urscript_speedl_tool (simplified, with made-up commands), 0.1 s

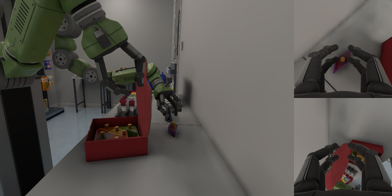R -40 54 385, 44 85 29, -85 50 -17, 24, tips 18 -20 146, 18 20 147, -18 20 147, -18 -20 146. L 124 223 689, 40 67 -62, -84 1 -54, 24, tips 18 20 147, 18 -20 147, -18 -20 147, -18 21 147. Base. Camera 1083, 0 23 97, 100 -1 0

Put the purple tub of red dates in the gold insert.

right: speedl(in_tool([0.004, -0.001, 0.003, 0.00, 0.00, 0.00]), a=5)
right: rq_move(207)
right: set_thumb([0.000, 0.000, 0.000])
right: set_index([0.000, 0.000, 0.000])
right: set_middle([0.000, 0.000, 0.000])
right: set_ring([0.000, 0.000, 0.000])
left: speedl(in_tool([-0.022, 0.000, 0.040, 0.05, 0.06, -0.05]), a=5)
left: rq_move(207)
left: set_thumb([0.000, 0.000, 0.000])
left: set_index([0.000, 0.000, 0.000])
left: set_middle([0.000, 0.000, 0.000])
left: set_ring([0.000, 0.000, 0.000])
set_base([0.000, 0.000, 0.00])
